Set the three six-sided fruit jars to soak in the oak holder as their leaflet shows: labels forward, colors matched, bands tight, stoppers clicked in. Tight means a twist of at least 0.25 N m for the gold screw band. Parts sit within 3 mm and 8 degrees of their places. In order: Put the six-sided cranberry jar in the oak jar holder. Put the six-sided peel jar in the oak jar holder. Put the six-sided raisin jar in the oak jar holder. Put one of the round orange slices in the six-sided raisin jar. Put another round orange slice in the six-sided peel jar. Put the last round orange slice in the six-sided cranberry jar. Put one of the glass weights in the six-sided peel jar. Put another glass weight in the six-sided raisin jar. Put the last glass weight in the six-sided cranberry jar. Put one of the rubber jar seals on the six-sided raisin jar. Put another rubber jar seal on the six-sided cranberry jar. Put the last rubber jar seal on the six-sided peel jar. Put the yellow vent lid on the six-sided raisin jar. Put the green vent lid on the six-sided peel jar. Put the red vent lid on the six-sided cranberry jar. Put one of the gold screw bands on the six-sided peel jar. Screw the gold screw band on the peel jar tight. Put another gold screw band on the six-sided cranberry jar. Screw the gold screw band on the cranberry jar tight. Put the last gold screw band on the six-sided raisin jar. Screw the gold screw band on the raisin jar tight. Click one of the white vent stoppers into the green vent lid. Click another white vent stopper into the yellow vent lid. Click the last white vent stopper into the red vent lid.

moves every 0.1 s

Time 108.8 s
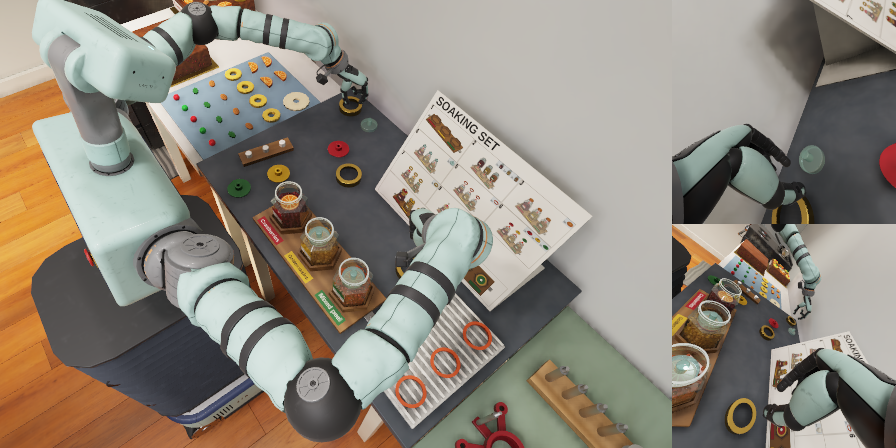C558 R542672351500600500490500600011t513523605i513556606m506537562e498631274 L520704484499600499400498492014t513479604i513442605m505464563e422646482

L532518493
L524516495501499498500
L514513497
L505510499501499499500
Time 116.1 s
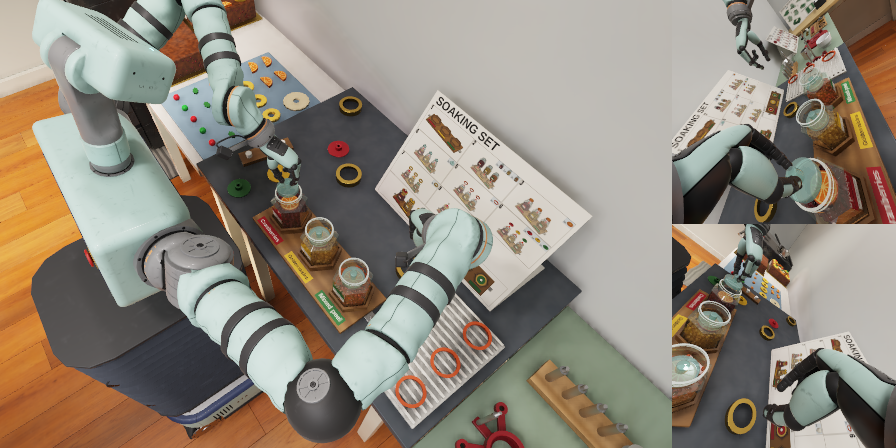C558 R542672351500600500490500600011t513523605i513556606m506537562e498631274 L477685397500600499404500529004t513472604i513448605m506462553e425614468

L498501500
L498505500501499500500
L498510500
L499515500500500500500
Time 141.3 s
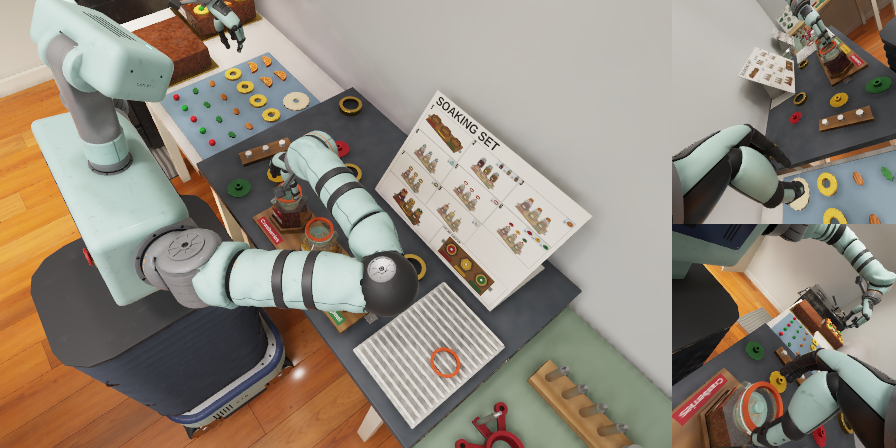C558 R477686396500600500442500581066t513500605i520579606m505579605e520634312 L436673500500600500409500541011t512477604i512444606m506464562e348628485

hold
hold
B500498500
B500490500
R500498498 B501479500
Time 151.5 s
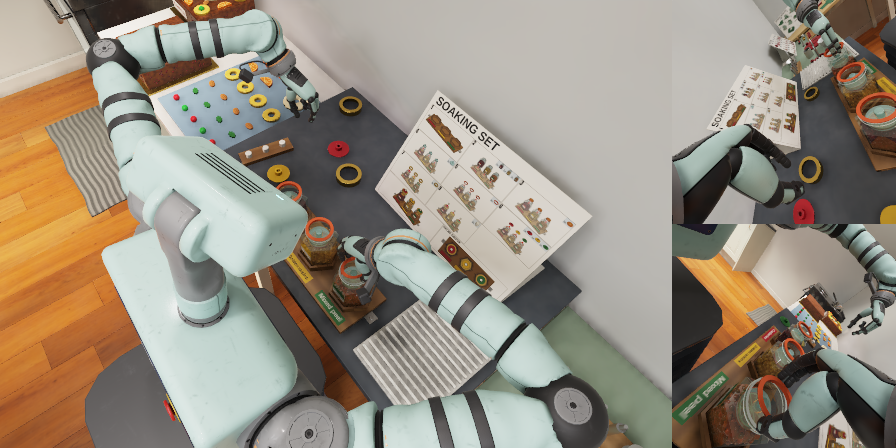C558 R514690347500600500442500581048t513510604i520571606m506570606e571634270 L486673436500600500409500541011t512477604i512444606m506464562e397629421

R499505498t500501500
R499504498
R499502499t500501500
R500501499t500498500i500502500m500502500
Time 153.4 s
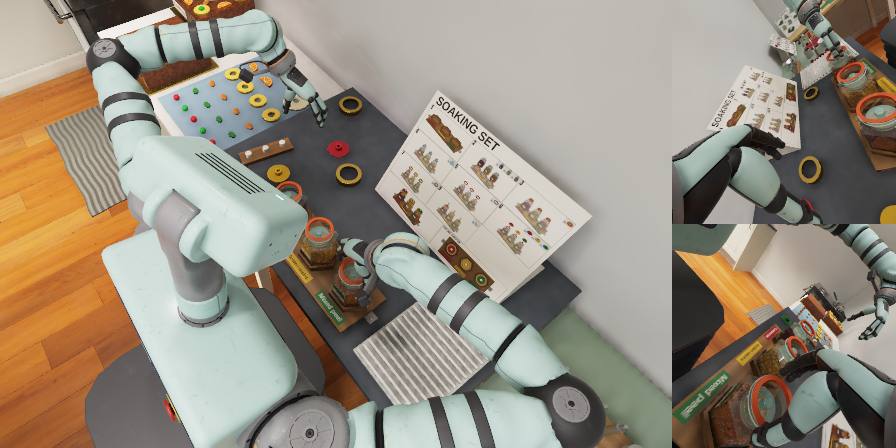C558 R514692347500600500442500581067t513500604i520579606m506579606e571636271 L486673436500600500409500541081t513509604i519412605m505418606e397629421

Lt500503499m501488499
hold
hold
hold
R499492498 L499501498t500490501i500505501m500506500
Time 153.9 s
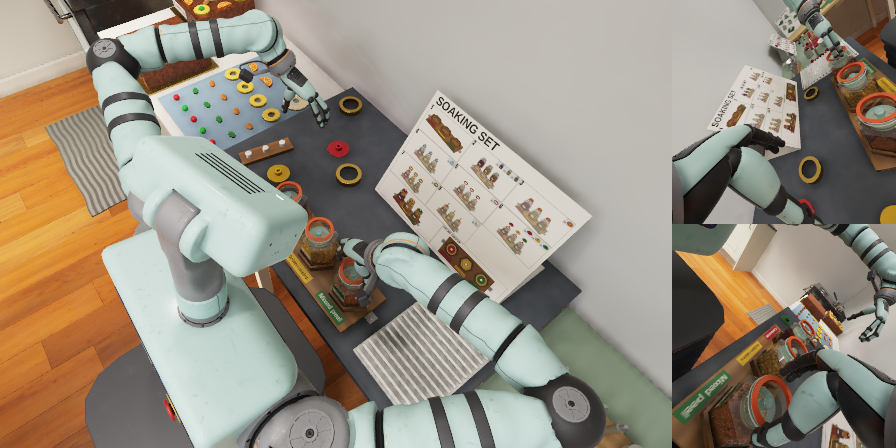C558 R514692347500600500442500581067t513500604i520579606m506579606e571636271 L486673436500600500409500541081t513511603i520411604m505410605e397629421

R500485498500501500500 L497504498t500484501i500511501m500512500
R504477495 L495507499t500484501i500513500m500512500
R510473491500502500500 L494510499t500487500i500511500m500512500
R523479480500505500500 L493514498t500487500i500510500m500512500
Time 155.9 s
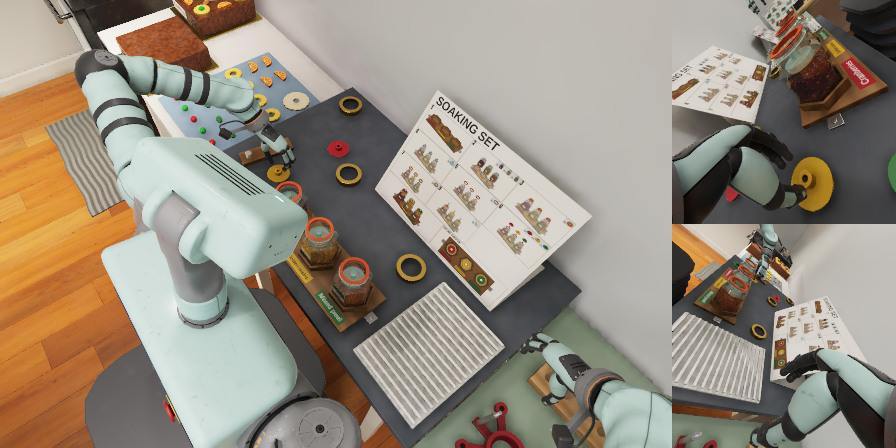C558 R587673290499600501488499599067t513500604i520579606m506579606e548630210 L467714435500600500409500541030t513482604i520439605m505440605e391633419

R512497490499503499500
R506498495
hold
hold
hold
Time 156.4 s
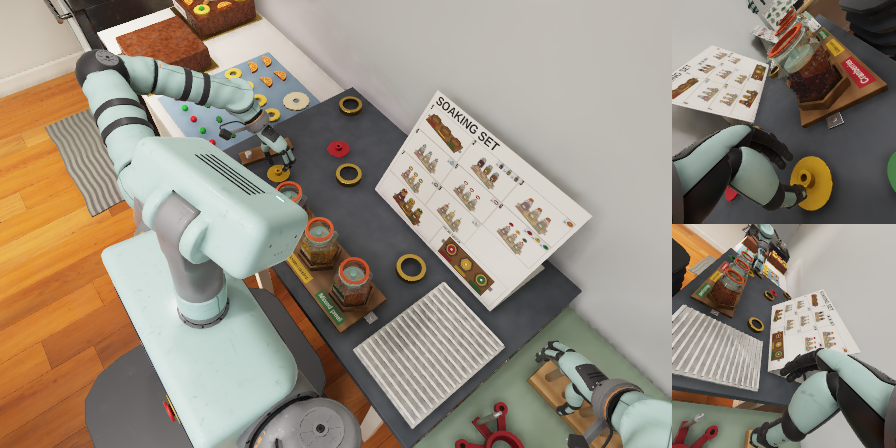C558 R590672288500600500491500600067t513500604i520579606m506579606e548630210 L467715435500600500409500541030t513482604i520439605m505440605e391633419

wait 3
L500498499
hold
hold
L499499499
L499500499
L498503498
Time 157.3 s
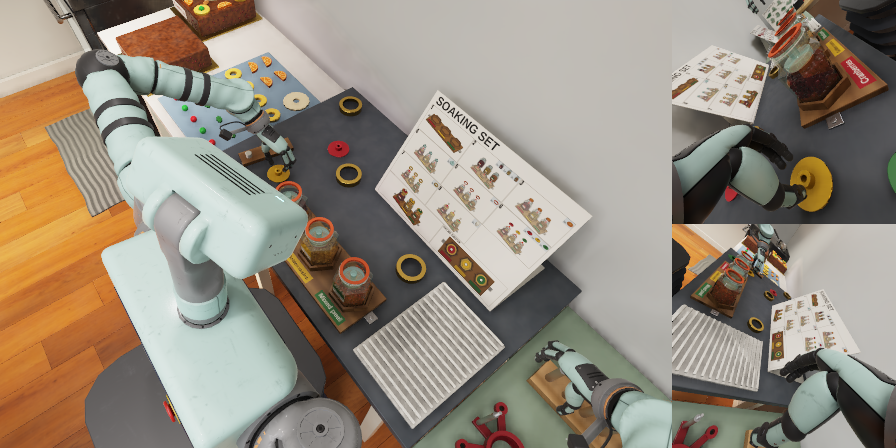C558 R590672288500600500491500600067t513500604i520579606m506579606e548630210 L467715435500600500409500541030t513482604i520439605m505440605e391633419

L497507498500501500500
L497509498
L499509499
L500506500
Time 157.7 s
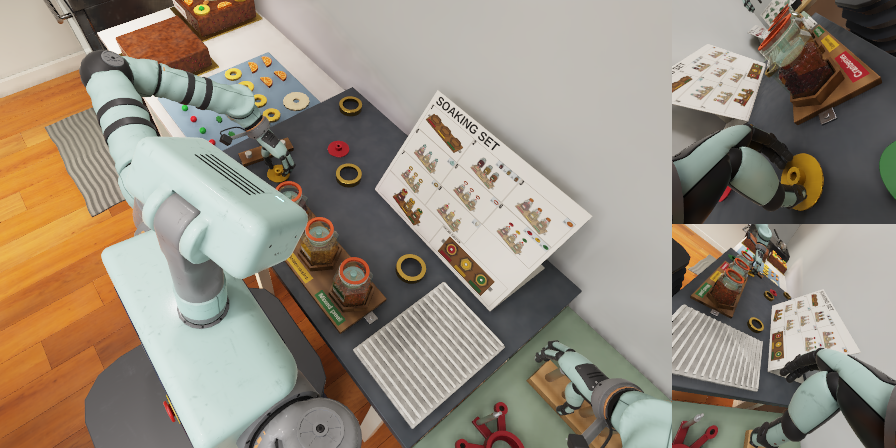C558 R590672288500600500491500600067t513500604i520579606m506579606e548630210 L466719435500600500409500542030t513482604i520439605m505440605e392634420

L499503500
L499502499
hold
hold
Lt500497500i500502500m500503500
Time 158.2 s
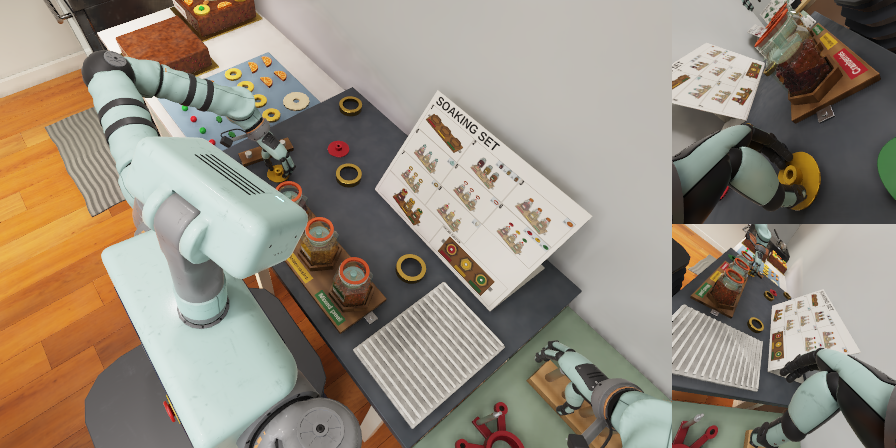C558 R590672288500600500491500600067t513500604i520579606m506579606e548630210 L466720435500600500409500542030t513482604i520439605m505440605e393635421

Lt500495500i500504500m500505500
Lt500495500
Lt500495500i500504500m500505500
Lt500496500i500504500m500505500
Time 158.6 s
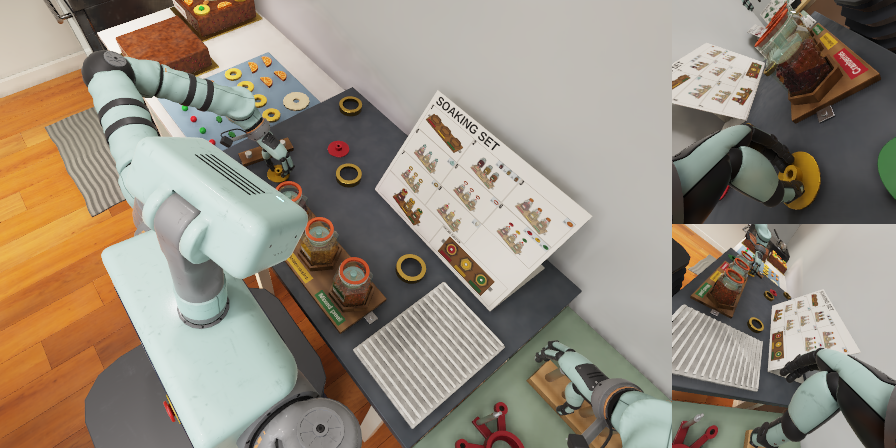C558 R590672288500600500491500600067t513500604i520579606m506579606e548630210 L466720435500600500409500542019t513476605i520444605m505445605e393635421

Lt500496500i500504500m500505500
Lt500496500i500504500m500505500
Lt500501500i500504500m501500500
Li500505500
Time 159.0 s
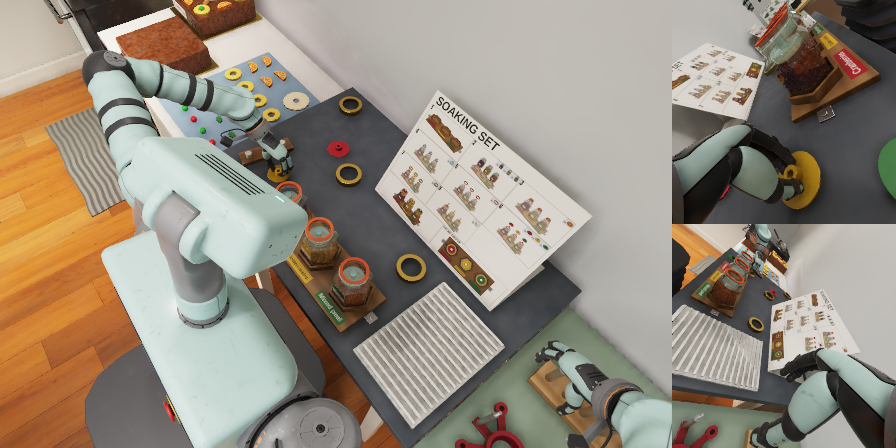C558 R590672288500600500491500600067t513500604i520579606m506579606e548630210 L466720435500600500409500542015t513476605i520448605m506448606e393635421

Lt500494499i500501500m500503499
Lt501487497i499502499m499506498
Lt501488497i499501499m499505498
L499498500t501489497i499503499m500505498
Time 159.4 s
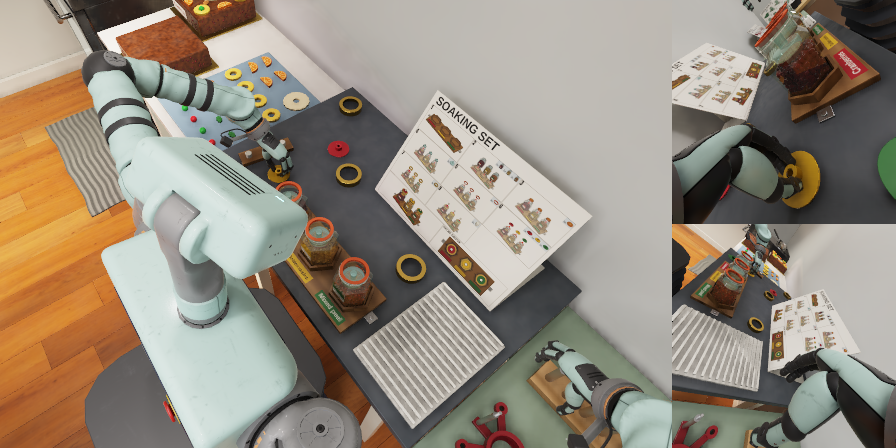C558 R590672288500600500491500600067t513500604i520579606m506579606e548630210 L466720435500600500409500542013t513473605i520447605m505449605e393635421

L499493500i499505499m500506498
L500486499i500505498
L501476496
L502467492500501500500t500490497
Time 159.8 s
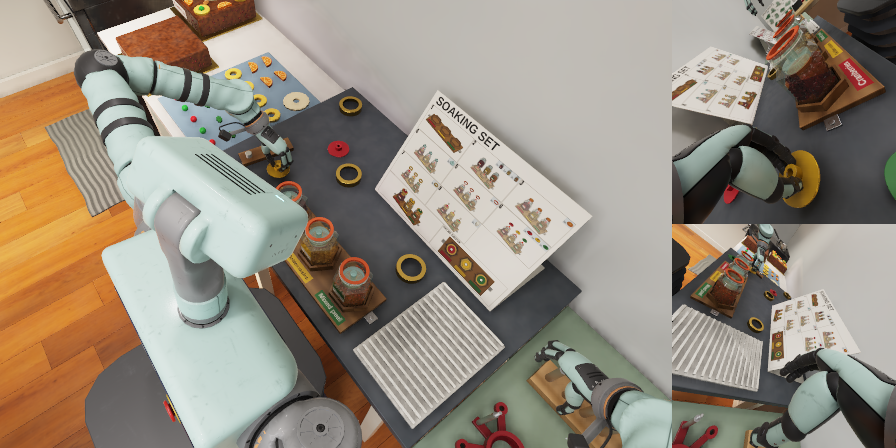C558 R590672288500600500491500600067t513500604i520579606m506579606e548630210 L467713434500600500409500542012t513473605i520448605m505449606e391633419

L506461484500504500500t500489496m500506497
L511457475500506500500t500487496i499505499m500507497
L513456472500507500500t500486495i498506498
L514457470499507500500m499508496
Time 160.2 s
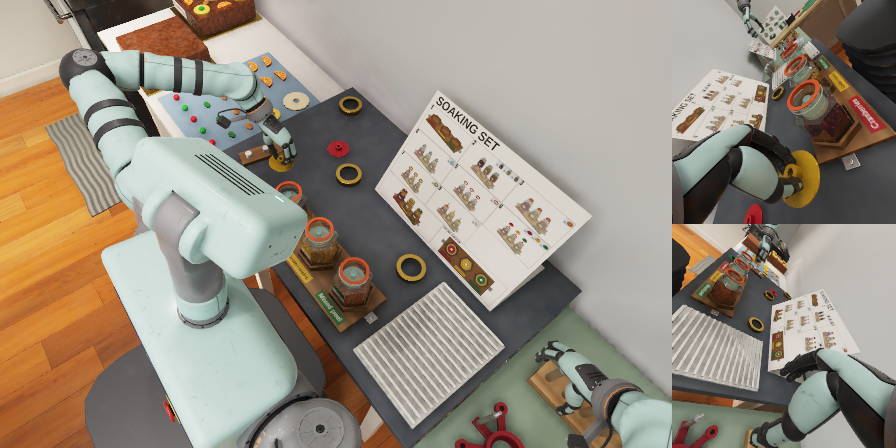C558 R590672288500600500491500600067t513500604i520579606m506579606e548630210 L472694423500600501413499550012t513473604i520448605m506449606e387630415

L516463465499508500500
L518471460499510500500t501486495i499506498
L520483455499511500500
L522493451499512500500
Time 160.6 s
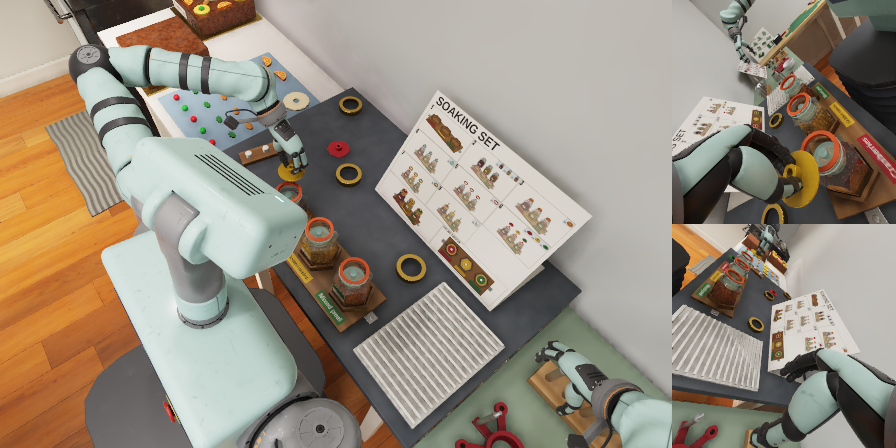C558 R590672288500600500491500600067t513500604i520579606m506579606e548630210 L480685405499600501422499562011t513473604i520448605m505449605e391629418

L523497450499512499500e532499517
L523498450499512499500e537497517
L521498451499512499500e542496515
L520499454499511500500
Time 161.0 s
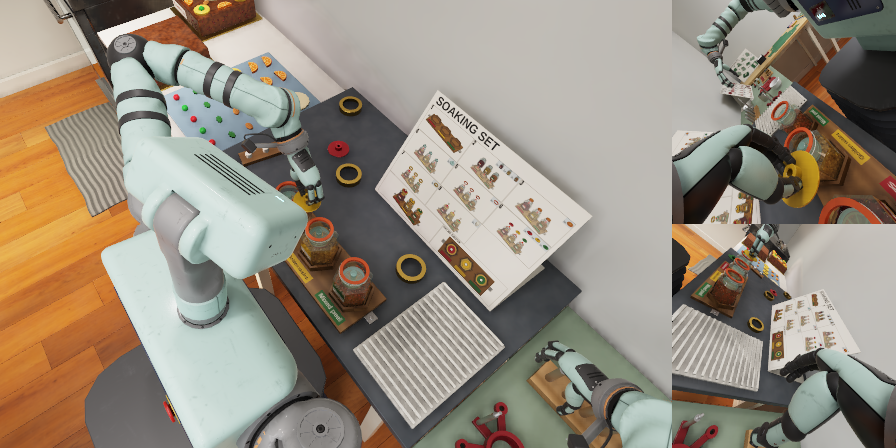C558 R590672288500600500491500600067t513500604i520579606m506579606e548630210 L490684384499600501434499575011t513473604i520448605m505449605e406628425

L517500461499509500500
L514501469499508499500
L508504480499505499500t499486495
L503507489
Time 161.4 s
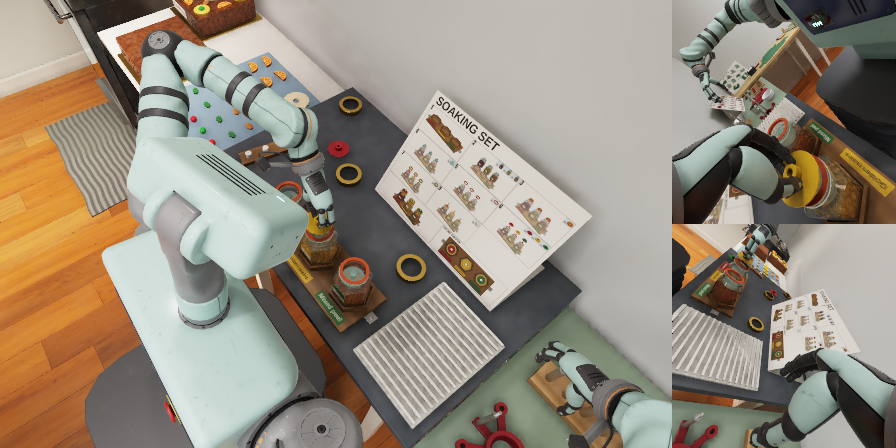C558 R591672287500600500491500600067t513500604i520579606m506579606e548630210 L495686373499600500442499581011t513473604i520448605m505449605e421628428

L500505495500501499500t499489497i499505499m501506498
Lt499491497i499504499m501505498
hold
hold
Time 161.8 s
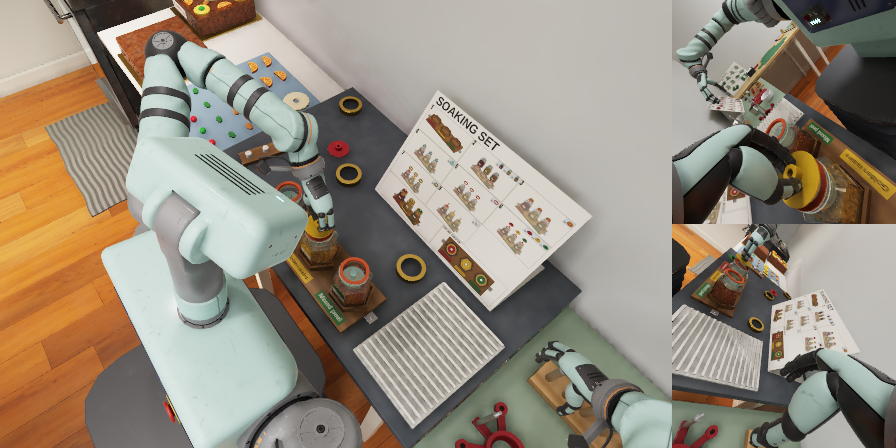C558 R590672287500600500491500600067t513500604i520579606m506579606e547630210 L495687372500600500442500582013t512473604i520448605m506449605e423629428

L500501501
L500503501499500500500
L499504501
L499505500
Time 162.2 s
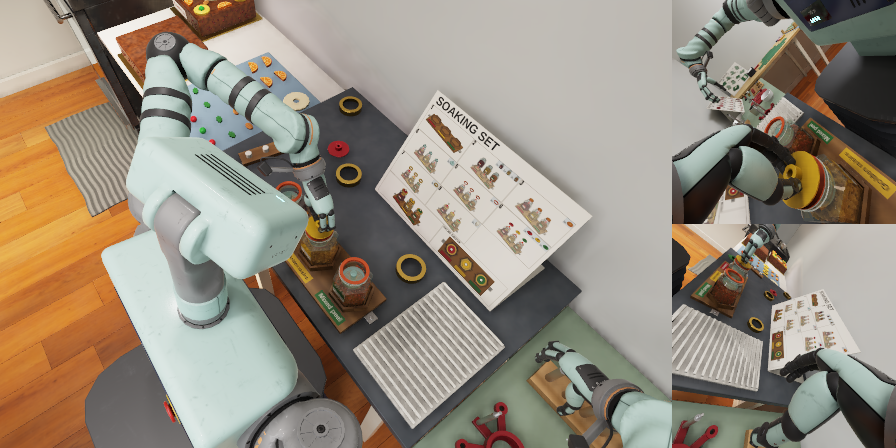C558 R591672287500600500491500600067t513500604i520579606m506579606e548630210 L496689372500600499442500582013t512473604i520448605m506449605e423629429

L499505500t501489497m499506497
L498503500t501492498i500504499m499505498
Lt500497500i500501500m500502500
Lt500501500i500499500m501499500
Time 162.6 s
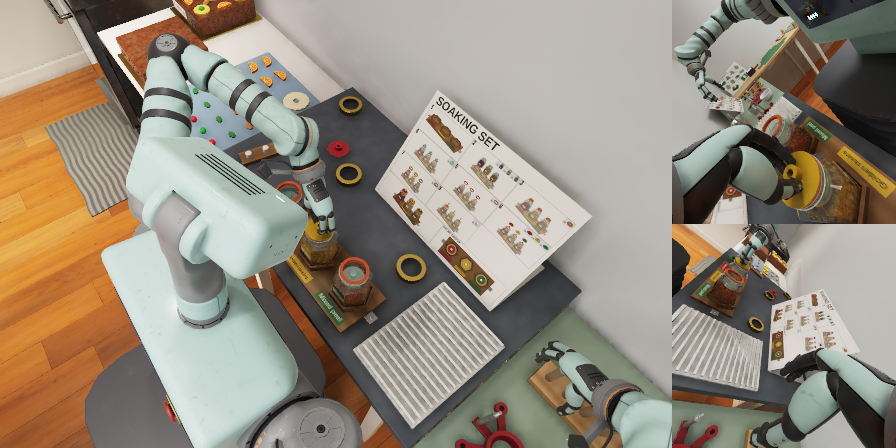C558 R591672287500600500491500600067t513500604i520579606m506579606e547630210 L496690372500600500442500582014t512474605i520448605m505448606e423630429

L499499500t500501500i500498500m501498500
Lt500502500i500498500m500498500
Lt500502500i500497500m500497500
Lt500505500i500494500m500493500
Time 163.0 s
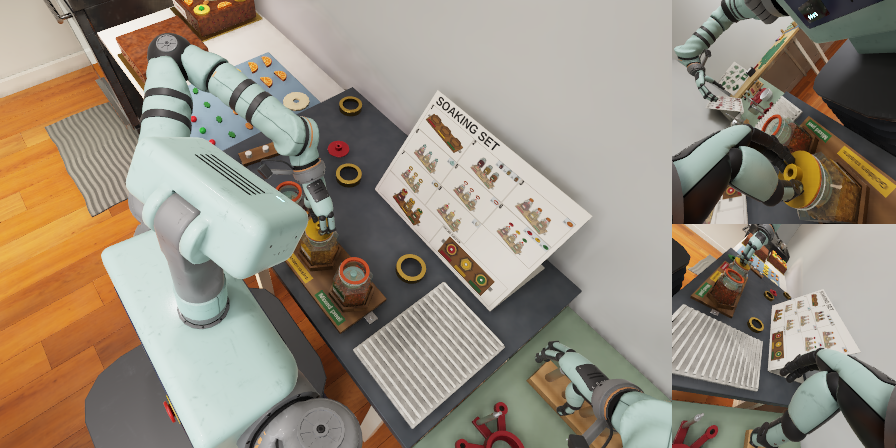C558 R591672287500600500491500600067t513500604i520579606m506579606e547630210 L496691373500600500442500582019t512476605i520445605m506445606e423630429

Lt500505500i500495500
Li500497500
hold
hold
hold
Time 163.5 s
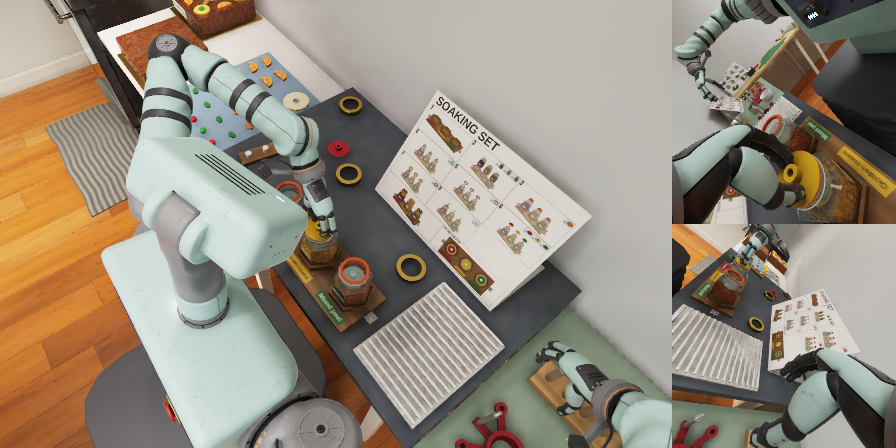C558 R591672287500600500491500600067t513500604i520579606m506579606e547630210 L496690372500600500442500582028t512481605i520441605m506440606e423630429

L499493499
L499487500t501501500i500499500
L497480503500499500500
L493476507500498500500
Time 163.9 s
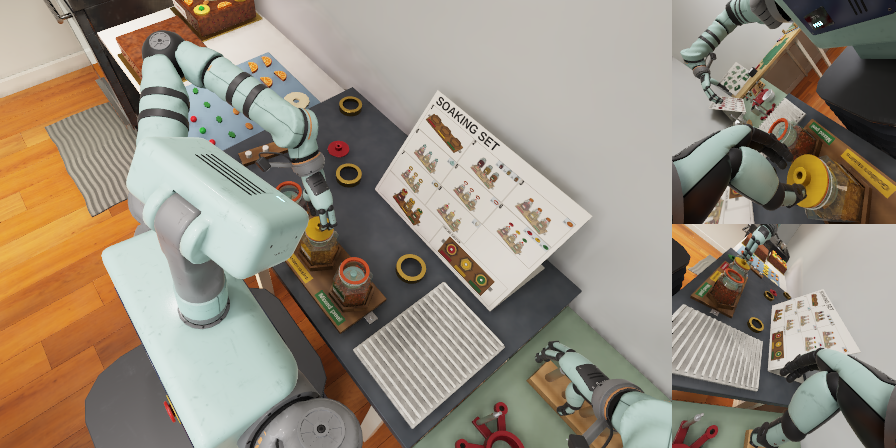C558 R591672287500600500491500600067t513500604i520579606m506579606e547630210 L495684373500600500442500581029t513481605i520440605m506440606e421629428

L482484518500496500500t500501500
L472496530500494500500
L466503536500493500500
L464505537500493501500
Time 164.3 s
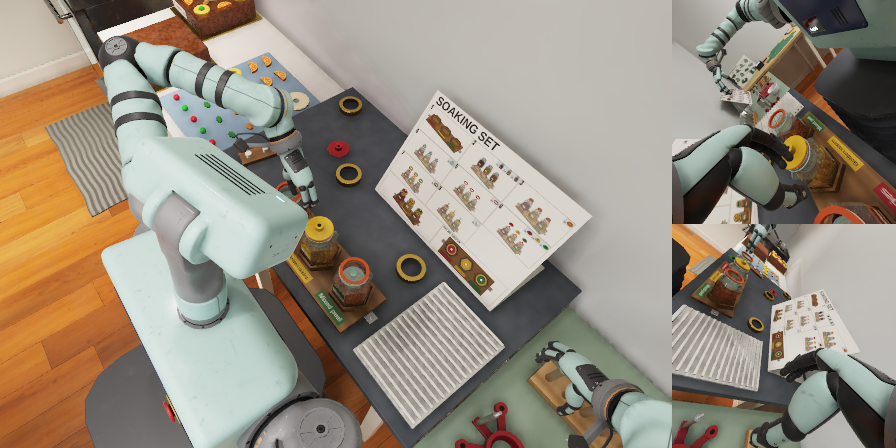C558 R590672287500600500491500600067t513500604i520579606m506579606e547630209 L483683386501600499434501575029t513482605i520440605m506440606e403629424

L463506535500493501500
L462506534501493501500
L460506533501492501500e461504472
L460508532500492501500e465504472
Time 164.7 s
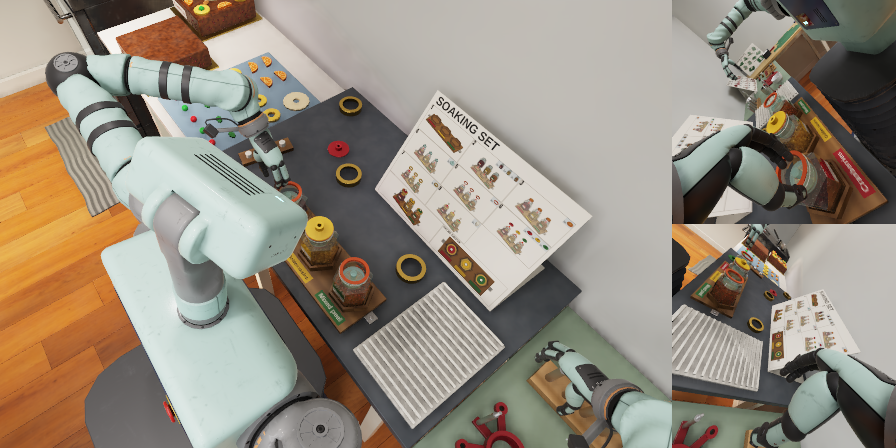C558 R590672287500600500491500600067t513500604i520579606m506579606e548630210 L467686401501600500426501567029t513482605i520440605m506440606e382630412

L462515529500493501500e474503476
L465523528501494501500
L468530526501494501500
L470533523501495501500
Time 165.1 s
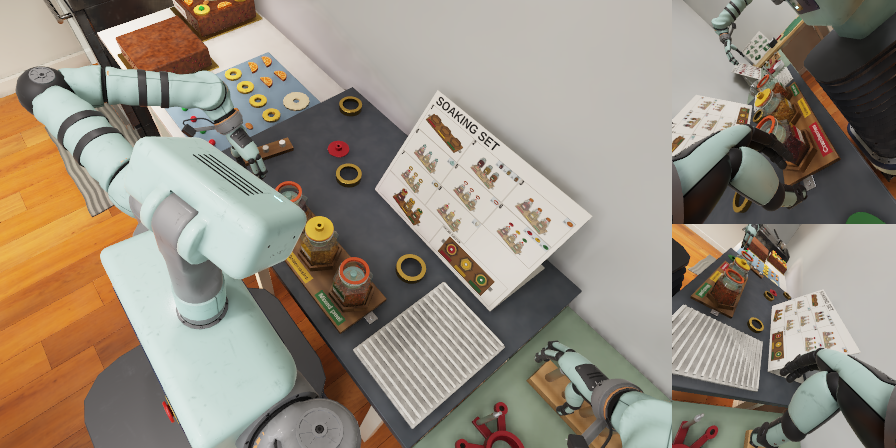C558 R590672288500600500491500600067t513500604i520579606m506579606e548630210 L452697413501600499420501560029t513482605i520440605m506440606e373630403

L472533522501495501500
L475530520500495501500
L480526515501496500500
L485522511501498500500
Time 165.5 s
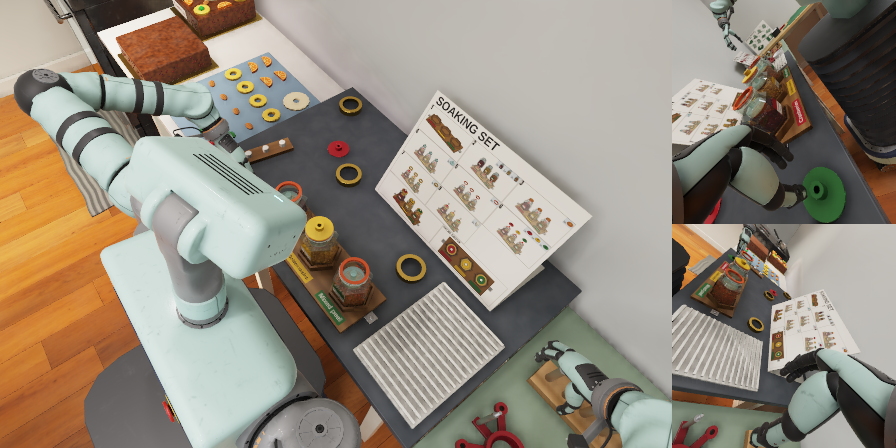C558 R590672288500600500491500600067t513500604i520579606m506579606e548630210 L443710421501600500416501555029t513482605i520440605m506440606e372631402

L491516506501499501500
L495510503
L497504501
hold
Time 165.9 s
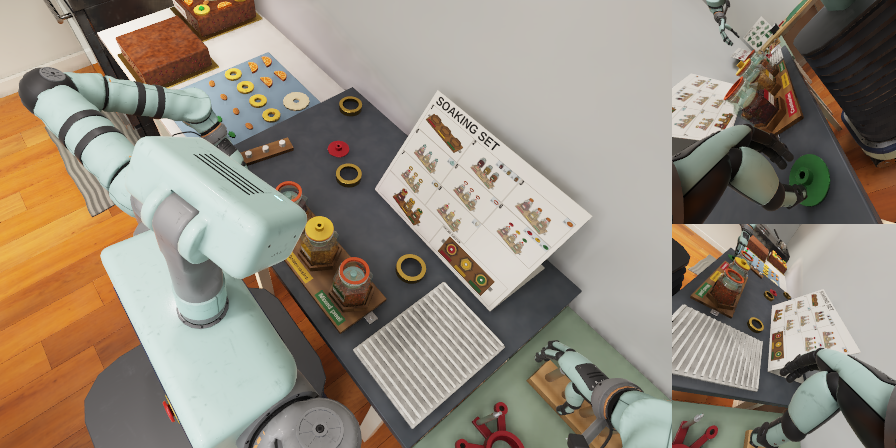C558 R590672288500600500491500600067t513500604i520579606m506579606e548630210 L441715423500600500416500554029t513482605i520440605m506440606e373631403

L500499499
hold
hold
L500503497
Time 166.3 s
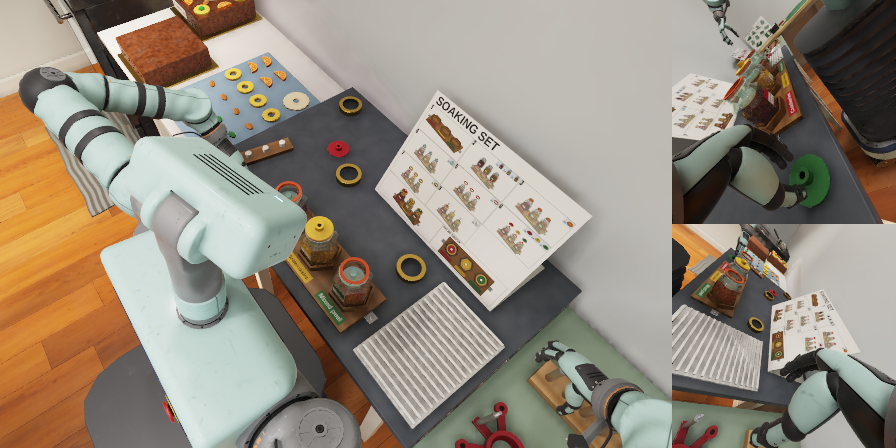C558 R590672288500600500491500600067t513500604i520579606m506579606e548630210 L441715423500600500416500554029t513482605i520440605m506440606e373631403

L500507496
L500508497
L500508499
L500506500500499500500
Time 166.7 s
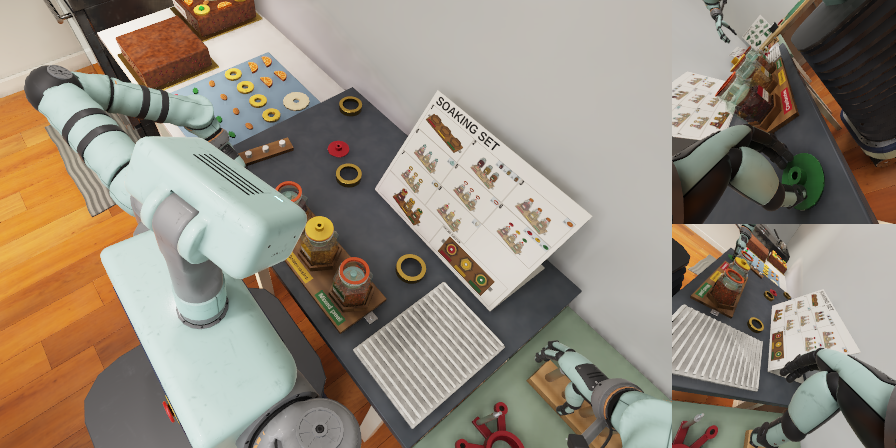C558 R590672288500600500491500600067t513500604i520579606m506579606e548630210 L441719422500600500416500554029t513482605i520440605m506440606e374632405

L499504499
L499502499
hold
hold
Lt500497500i500503500m499504500
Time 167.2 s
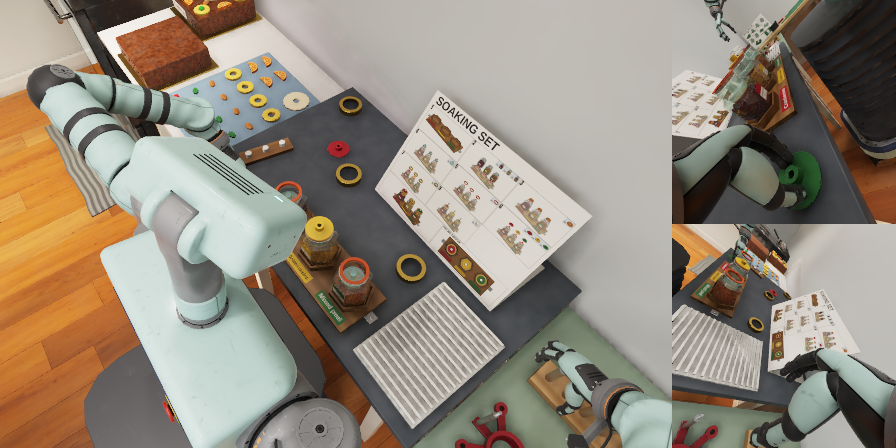C558 R590672288500600500491500600067t513500604i520579606m506579606e548630210 L441720422499600500416499554029t513482605i520440605m506440606e375632406

Lt500494500i500505500m499506500
hold
Lt500495500i500505500m500506500
Lt500496500i500505500m500506500
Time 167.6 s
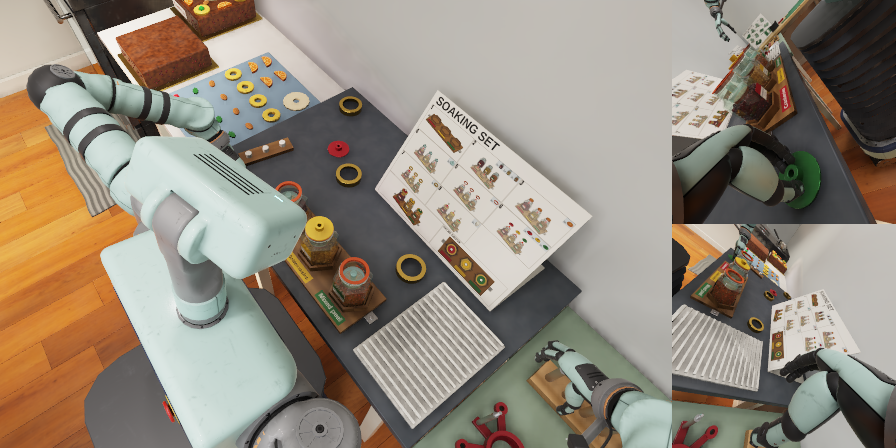C558 R590672288500600500491500600067t513500604i520579606m506579606e548630210 L441720422499600500416499554017t513476605i520445605m505447606e375632406

Lt500495500i500505500m500506500
Lt500497500i500505500m500506499
Lt500496499i500501500m500502499
Lt501490497i499503499m500504498
Lt501484495i499505498m500506497
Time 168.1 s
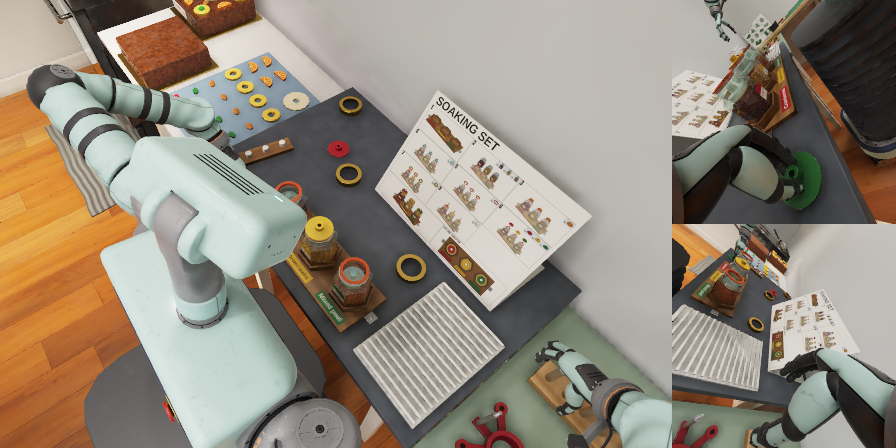C558 R590672288500600500491500600067t513500604i520579606m506579606e548630210 L441720422499600500416499554013t513475605i520448606m505450606e375632406

L499498499t501484494i499507497m500507496
L499493499t501484495i499509497m500509496
L500486499t501485495
L503476497m499509496e492501490
